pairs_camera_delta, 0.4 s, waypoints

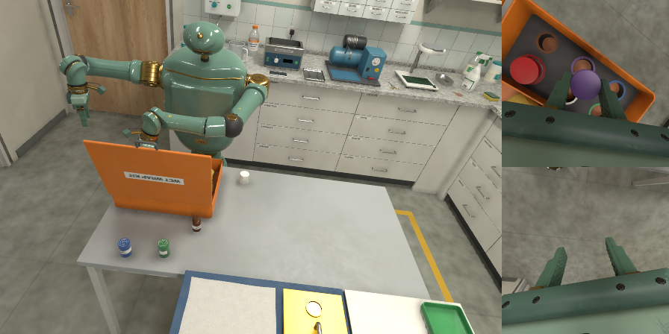R -663 -192 1260, -11 79 61, 27 61 -74, 59. L -459 -23 1281, -46 76 46, -31 -63 71, 41. Base. Camera 941, 11 -78 -62

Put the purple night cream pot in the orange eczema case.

R: position x=+0 y=+0 z=+0 | L: position x=-19 y=+19 z=+9 rotation rx=-0.3 ry=-0.2 rz=+0.1 grip=-10
